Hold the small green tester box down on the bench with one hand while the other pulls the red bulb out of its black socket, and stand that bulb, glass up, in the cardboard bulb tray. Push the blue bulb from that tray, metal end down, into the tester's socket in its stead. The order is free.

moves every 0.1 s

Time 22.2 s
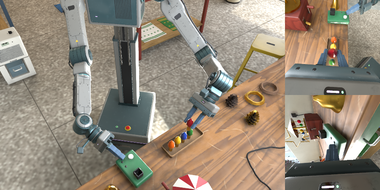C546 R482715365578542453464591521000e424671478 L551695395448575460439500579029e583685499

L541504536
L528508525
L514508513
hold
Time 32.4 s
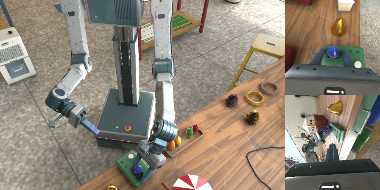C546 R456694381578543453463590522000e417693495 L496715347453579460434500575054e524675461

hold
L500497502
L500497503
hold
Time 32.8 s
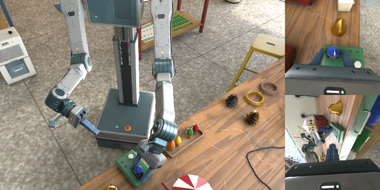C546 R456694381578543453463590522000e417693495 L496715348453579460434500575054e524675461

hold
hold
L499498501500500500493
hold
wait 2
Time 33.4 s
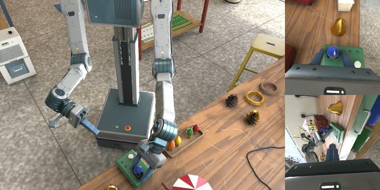C546 R456694381578543453463590522000e417693495 L496715348453579460434500575054e524675461

L499498502500500500493
hold
L500498502500500500493
hold
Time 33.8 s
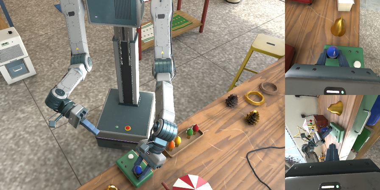C546 R456694381578543453463590522000e417693495 L496715348453579460434499575033e524675461

L500498502500500500493
hold
L499495502500500500493
L499480502
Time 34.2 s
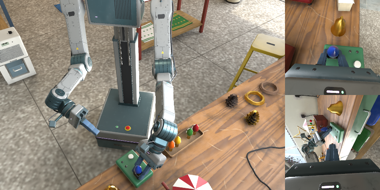C546 R456694381578543453463590522000e417693495 L496715348453579460434499575030e525675461

L499461501
L500442501
L503433504500499500500
L516437510500494500500
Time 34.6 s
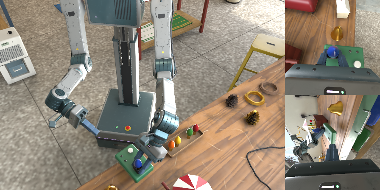C546 R456694381578543453463590522000e417693495 L496703348454579460434500575030e525673460

L531448518500488500500
L547468526500482500500
L557483531500479500500
L562494534500477501500
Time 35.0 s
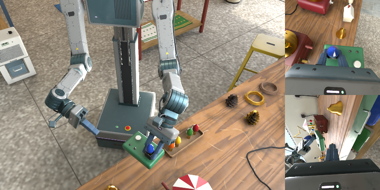C546 R456694381578543454464590522000e417693495 L510687355462579452422500563030e534679465

L563498535500477501500
L563499535500476500500
L563498535500476500500
L564498535500476500500
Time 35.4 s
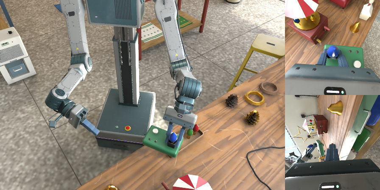C546 R456694381578543454463590522000e417693495 L531687366476579443408500539030e549688476

L564498536500476500500
L564498536501476500500
L564498537501476500500
L564498536500476500500
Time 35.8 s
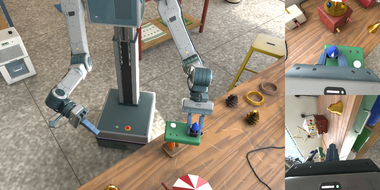C546 R456694381578543454463590522000e417693495 L553687378493579439401500512030e567690489

L563498537500477500500
L563497537500477500500
L563497537500477500500
L563497537500476500500
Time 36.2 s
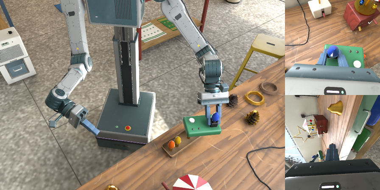C546 R456694381578543454463590522000e417693495 L575687390509579439401500484030e587684503

L563497538500476500500
L563497538500476500500
L563498538500477499500
L560504537500478500500
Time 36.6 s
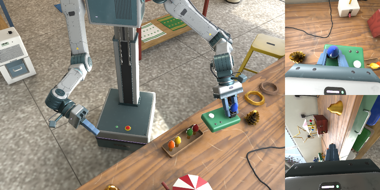C546 R456694381578543454463590522000e417693495 L596687402526579444410500457030e605670517

L554513534500480500500
L539528526501485500500
L523541516501490500500
L509550508
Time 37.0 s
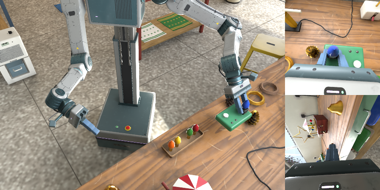C546 R456694381578543453463590522000e417693495 L612695412537579451419500441030e614659526

L502551504
L499541503
L499530503
L499519503
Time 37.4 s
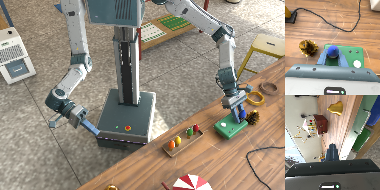C546 R456694381578543454463590522000e417693495 L613710412537579452421500439030e608670528

L499513502
L498506501
hold
L499499501
